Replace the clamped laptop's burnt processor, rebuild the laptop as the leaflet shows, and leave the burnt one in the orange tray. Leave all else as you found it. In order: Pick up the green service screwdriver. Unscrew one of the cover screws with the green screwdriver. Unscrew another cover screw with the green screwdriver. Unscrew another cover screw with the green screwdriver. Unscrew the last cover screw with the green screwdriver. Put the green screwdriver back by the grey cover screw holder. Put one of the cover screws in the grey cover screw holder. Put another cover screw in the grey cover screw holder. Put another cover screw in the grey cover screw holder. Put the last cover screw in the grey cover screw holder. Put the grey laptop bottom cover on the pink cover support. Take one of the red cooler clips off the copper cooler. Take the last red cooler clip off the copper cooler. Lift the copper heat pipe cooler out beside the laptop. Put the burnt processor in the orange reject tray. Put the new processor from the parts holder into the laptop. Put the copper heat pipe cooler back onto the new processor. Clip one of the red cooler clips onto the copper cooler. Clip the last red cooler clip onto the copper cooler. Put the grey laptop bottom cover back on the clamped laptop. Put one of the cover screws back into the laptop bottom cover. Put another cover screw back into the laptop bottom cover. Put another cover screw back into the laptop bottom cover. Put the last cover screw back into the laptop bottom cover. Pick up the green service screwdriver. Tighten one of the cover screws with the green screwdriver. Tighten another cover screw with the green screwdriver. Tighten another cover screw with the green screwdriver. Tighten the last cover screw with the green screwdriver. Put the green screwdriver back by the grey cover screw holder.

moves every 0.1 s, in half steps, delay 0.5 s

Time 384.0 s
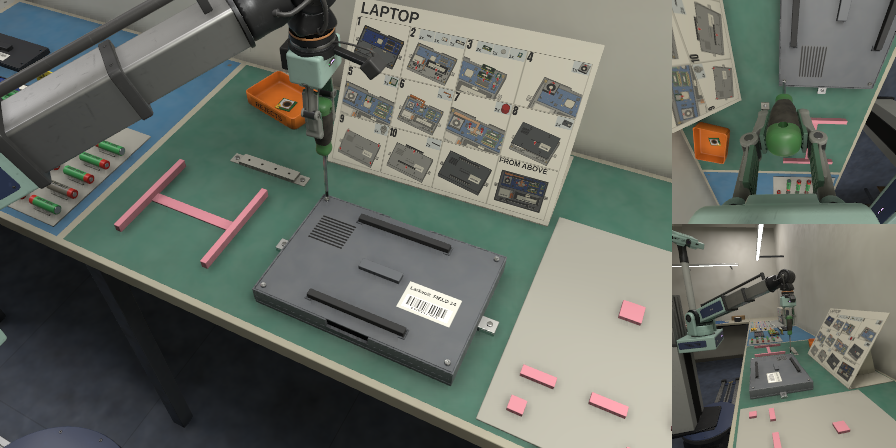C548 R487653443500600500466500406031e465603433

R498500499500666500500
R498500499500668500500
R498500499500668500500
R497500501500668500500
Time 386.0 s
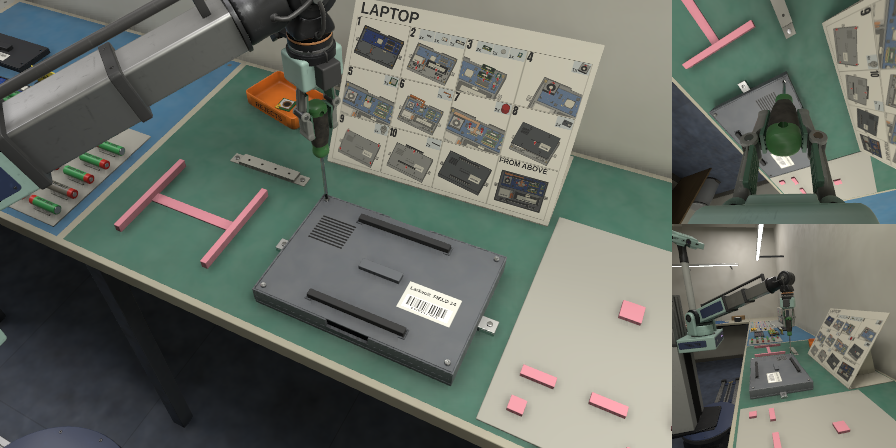C548 R486655443500600500585500552031e464604433

hold
hold
hold
R500496500
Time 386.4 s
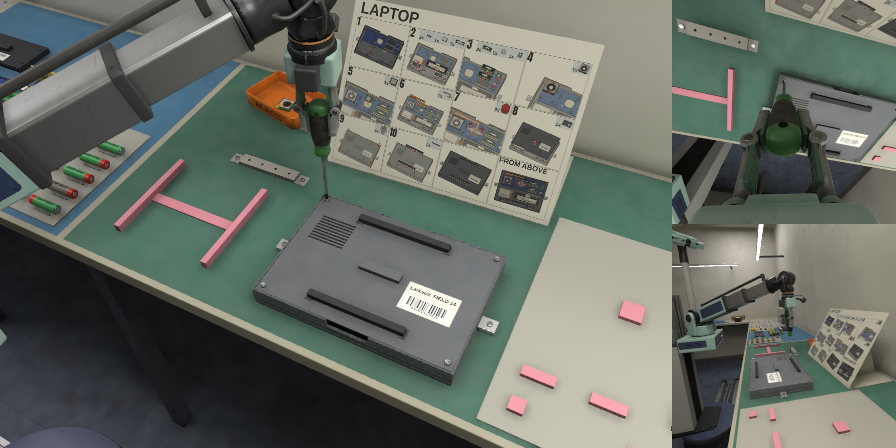C548 R486655443500600500596500471031e464604433

R500492500500490500500
R498490499500450500500
R498492499500402500500
R498496499500364500500
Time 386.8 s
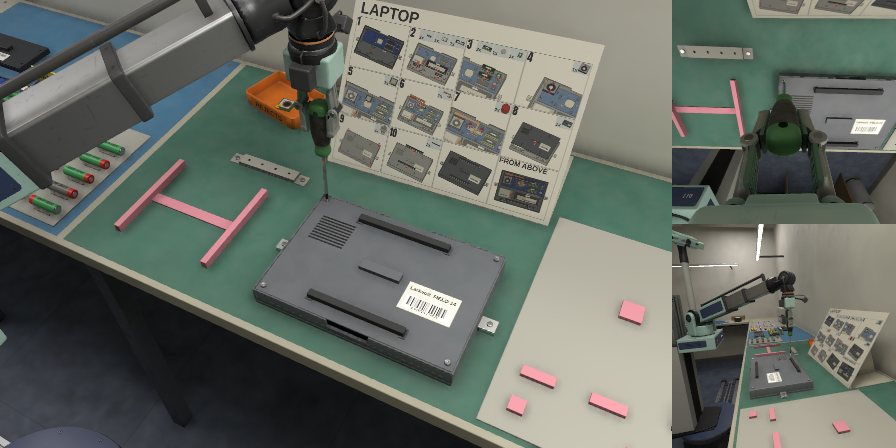C548 R486655443500600500591500458031e464604434

R498498499500344500500
R496498498500336500500
R496498498500334500500
R496500498500332500500
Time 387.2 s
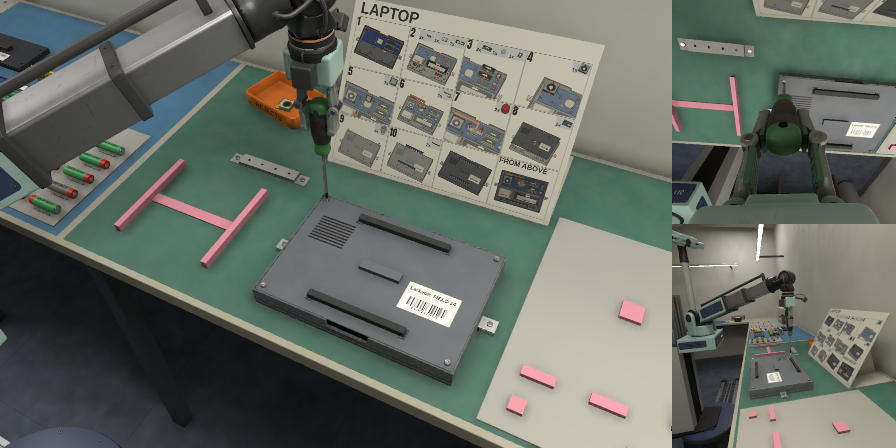C548 R486654443500600500595500470031e464604433

R499500497500332500500
R501500498500332500500
R502500496500334500500
R501500498500334500500
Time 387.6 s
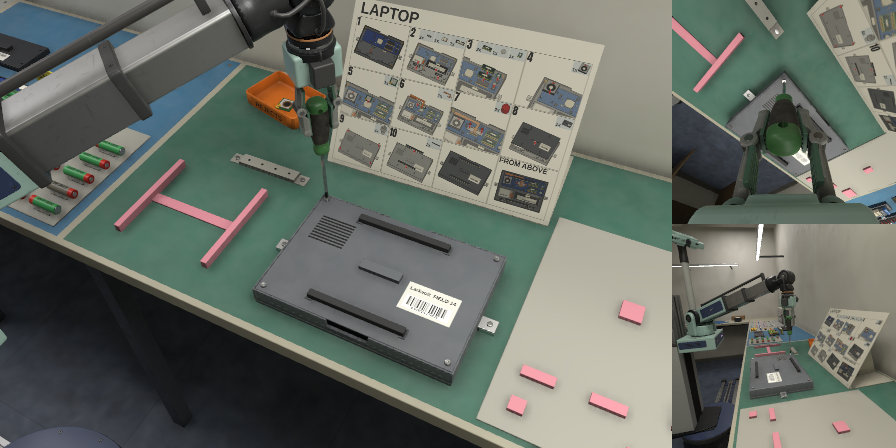C548 R486654443500600500592500538031e464603433

R501498498500332500500
R501498498500332500500
R503498497500332500500
R503500497498332499500
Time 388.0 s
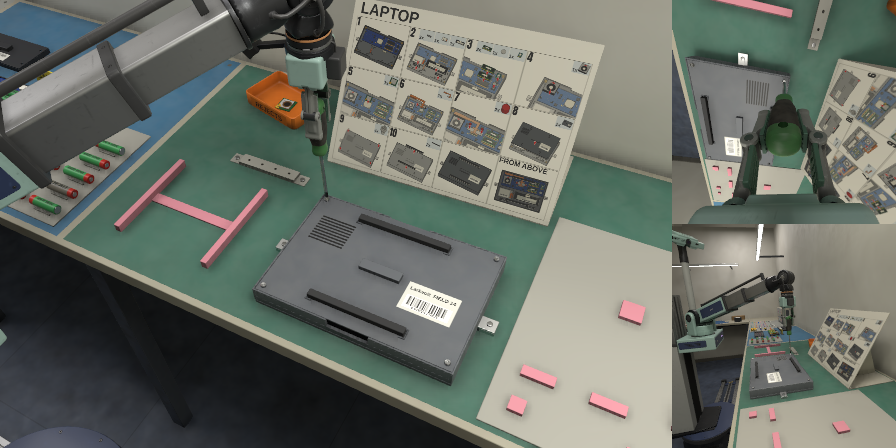C548 R486654443500600500517500599031e463603433

R503500499498332499500
R503500499498332499500
R502500501500332500500
R504500502500332500500
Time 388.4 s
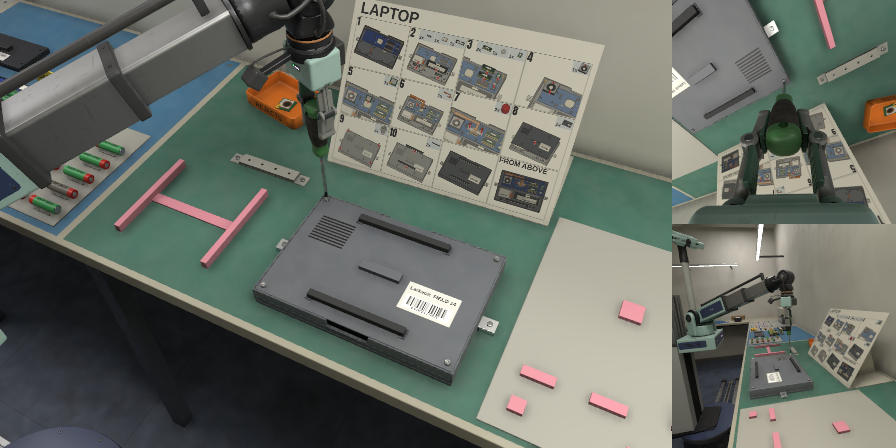C548 R486653442500600500434500575031e464603432

R503500503500332500500
R501500503500332500500
R501500503500340500500
R499506502500382500500
